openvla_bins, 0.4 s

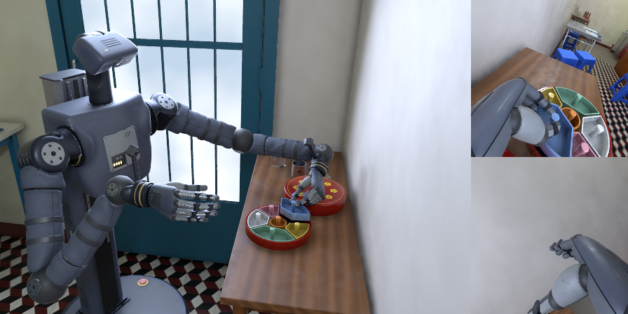R -64 87 949, 96 1 29, 28 17 -94, 96, tips 15 -12 123, 21 106 124, 4 106 125, -13 107 122, -28 104 102. L 198 149 1338, -75 66 -5, -40 -40 82, 4, tips 16 -33 124, 17 -58 125, 6 -45 63, -10 -44 56, -21 -40 52. Camera 786, 1 -90 -43

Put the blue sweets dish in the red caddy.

128 128 128 128 128 128 255 128 128 128 128 128 128 128 128 128 128 128 128 128 128 128 128 137 132 129 126 128 0 128 128 128 128 128 128 128 128 128 128 128 128 128 128 128
